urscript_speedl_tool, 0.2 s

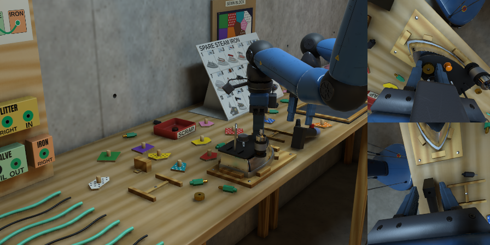R 343 441 1286, -17 96 -20, -76 0 65, 48. L 202 444 1184, 1 100 0, -20 0 -98, 31. Base. Camera 536, -1 33 95, 100 2 0

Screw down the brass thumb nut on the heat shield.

speedl(in_tool([0.000, 0.000, 0.000, 0.00, 0.00, 0.00]), a=5) # right
rq_move(124) # right
speedl(in_tool([0.001, 0.002, 0.002, 0.02, 0.00, -2.09]), a=5) # left
rq_move(171) # left
set_base([0.000, 0.000, 0.00])
